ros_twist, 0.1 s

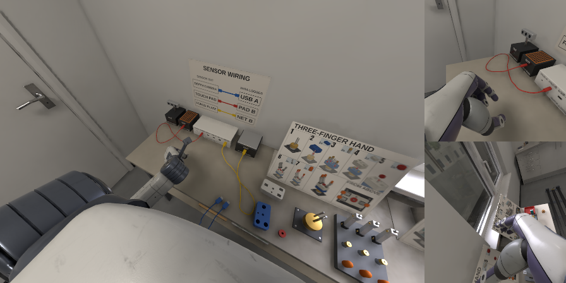R 430 -341 552, 86 -6 -50, -12 -99 -9, 96, tips 15 -12 123, 21 106 124, 4 106 125, -13 107 122, -28 104 102. L 413 327 122, 61 -8 -79, -13 -99 0, 15, tips 14 -25 124, 15 -68 125, 6 -43 74, -10 -40 66, -21 -39 60. Base. Head 25 50. Camera 119 33 686, 58 27 -77, 43 -90 0

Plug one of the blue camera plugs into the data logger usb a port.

right_twist: {linear: {x: 0.000, y: 0.000, z: 0.000}, angular: {x: 0.00, y: 0.00, z: 0.00}}
right_gripper: {position: 0.096}
right_thumb: {thumb_x: 0.000, thumb_y: 0.000, thumb_z: 0.000}
right_index: {index_x: 0.000, index_y: 0.000, index_z: 0.000}
right_middle: {middle_x: 0.000, middle_y: 0.000, middle_z: 0.000}
right_ring: {ring_x: 0.000, ring_y: 0.000, ring_z: 0.000}
right_little: {little_x: 0.000, little_y: 0.000, little_z: 0.000}
left_twist: {linear: {x: -0.037, y: -0.057, z: -0.009}, angular: {x: 0.00, y: 0.00, z: -0.09}}
left_gripper: {position: 0.015}
left_thumb: {thumb_x: 0.000, thumb_y: 0.000, thumb_z: 0.000}
left_index: {index_x: 0.000, index_y: 0.000, index_z: 0.000}
left_middle: {middle_x: 0.000, middle_y: 0.000, middle_z: 0.000}
left_ring: {ring_x: 0.000, ring_y: 0.000, ring_z: 0.000}
left_little: {little_x: 0.000, little_y: 0.000, little_z: 0.000}
cmd_vel: {linear: {x: 0.000, y: 0.000}, angular: {z: 0.00}}
head: {pan: 0.00, tilt: 0.00}
